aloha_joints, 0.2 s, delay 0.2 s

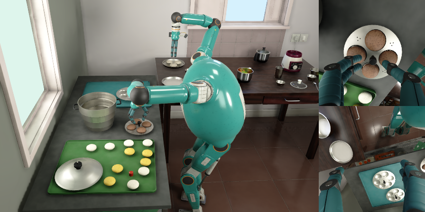R joints 75 134 -26 127 -42 99 122, 245 -365 331, 0 0 -100, 0 100 0, 126, tips 0 -75 146, 12 74 147, -12 74 147. L joints 107 63 -91 122 -88 74 -65, 399 141 61, -1 1 -100, -83 -56 0, 46, tips 0 32 145, 12 -31 146, -12 -31 147. Torso joints 440. Base. Camera 52 1617 1046, 13 -85 -51, -99 -16 2
[1.865, 1.106, -1.580, 2.132, -1.537, 1.284, -1.136, 0.37, 0.000, 0.032, 0.145, 0.012, -0.031, 0.146, -0.012, -0.031, 0.147, 1.314, 2.345, -0.451, 2.211, -0.732, 1.732, 2.123, 1.00, 0.000, -0.075, 0.146, 0.012, 0.074, 0.147, -0.012, 0.074, 0.147, 0.440, 0.000, 0.000, 0.000]

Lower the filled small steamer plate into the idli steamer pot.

[1.833, 1.091, -1.595, 2.131, -1.581, 1.263, -1.121, 0.27, 0.000, 0.026, 0.145, 0.012, -0.025, 0.147, -0.012, -0.025, 0.147, 1.315, 2.345, -0.451, 2.211, -0.732, 1.732, 2.123, 1.00, 0.000, -0.075, 0.146, 0.012, 0.074, 0.147, -0.012, 0.074, 0.147, 0.440, 0.000, 0.000, 0.000]
